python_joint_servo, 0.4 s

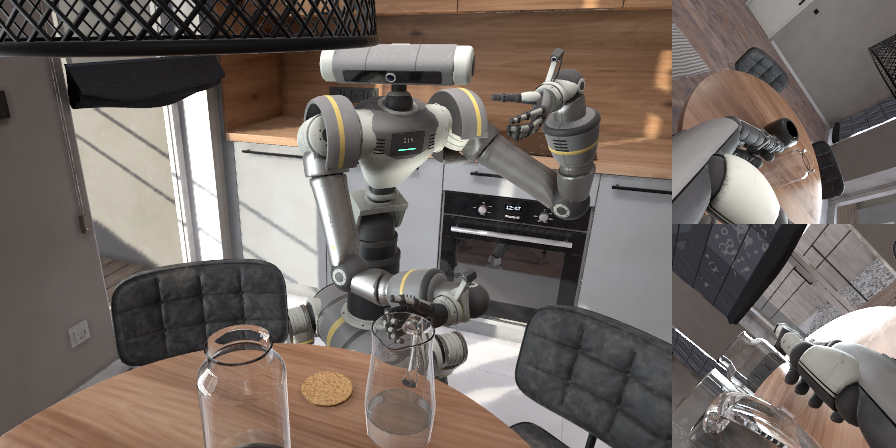R joints 36 -1 -32 86 94 109 -10, 602 -196 906, 78 -63 3, -63 -78 0, 0, tips 54 80 67, 20 68 89, 4 71 93, -11 66 89, -26 58 76. L joints 67 33 -1 134 -86 83 -68, 462 75 1264, -26 -96 -4, -90 23 38, 81, tips 13 10 103, 18 -89 104, 3 -89 105, -11 -90 102, -24 -88 86. Torso joints 199. Camera 1287 -598 1416, -87 33 -36, 36 93 -1
right.servo_j([0.623, -0.015, -0.565, 1.493, 1.637, 1.895, -0.182])
right.gripper.move(0.000)
right.move_thumb(0.054, 0.080, 0.067)
right.move_index(0.020, 0.068, 0.089)
right.move_middle(0.004, 0.071, 0.093)
right.move_ring(-0.011, 0.066, 0.089)
right.move_little(-0.026, 0.058, 0.076)
left.servo_j([1.173, 0.570, -0.019, 2.334, -1.502, 1.445, -1.193])
left.gripper.move(0.081)
left.move_thumb(0.013, 0.010, 0.103)
left.move_index(0.018, -0.089, 0.104)
left.move_middle(0.003, -0.089, 0.105)
left.move_ring(-0.011, -0.090, 0.102)
left.move_little(-0.024, -0.088, 0.086)
torso.move(0.199)

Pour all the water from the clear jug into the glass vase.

right.servo_j([0.711, -0.032, -0.526, 1.349, 1.654, 1.851, -0.117])
right.move_index(0.020, 0.068, 0.088)
